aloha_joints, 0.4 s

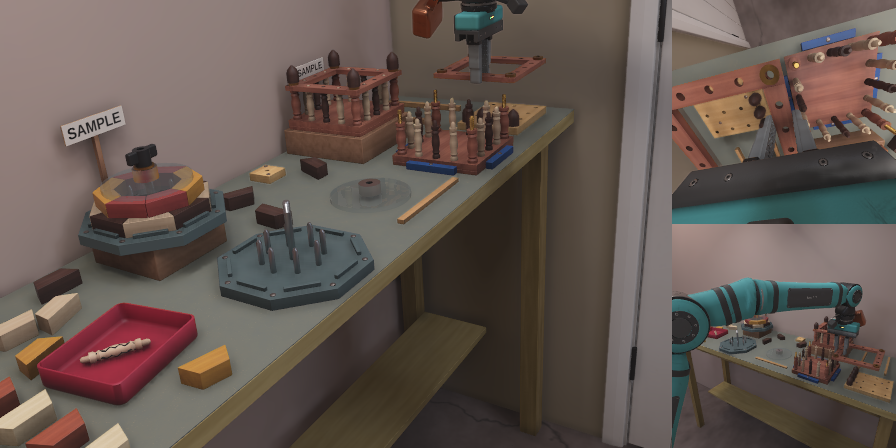R joints 9 14 79 0 86 -25, 797 -113 989, 1 0 -100, -28 96 0, 24. Camera -127 950 1324, 73 -55 -41, -63 -77 -9
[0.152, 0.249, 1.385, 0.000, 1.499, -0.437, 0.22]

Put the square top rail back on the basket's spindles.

[0.039, 0.189, 1.467, -0.002, 1.478, -0.324, 0.00]
